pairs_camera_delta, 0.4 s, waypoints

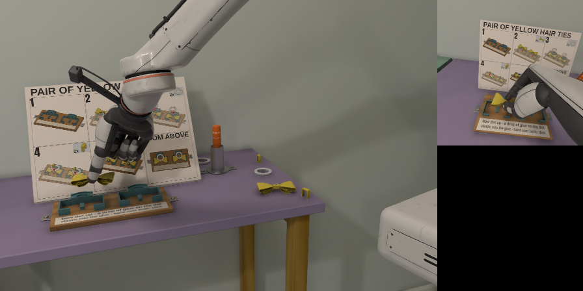R -264 55 883, -44 87 23, -8 -29 95, 0, tips 21 51 176, 23 76 178, 9 64 89, -14 61 80, -31 59 73. Base. Camera 393, -3 -96 -29

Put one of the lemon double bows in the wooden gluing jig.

position x=-30 y=+29 z=-2 rotation rx=-0.5 ry=-11.3 rz=-4.1 thumb thumb_x=+2 thumb_y=+10 thumb_z=-3 index index_x=+1 index_y=-10 index_z=-4 middle middle_x=+0 middle_y=+0 middle_z=+0 ring ring_x=+0 ring_y=+0 ring_z=+0 little little_x=+1 little_y=+0 little_z=+1 | base forward=+0 left=+0 turn_left=+0.0
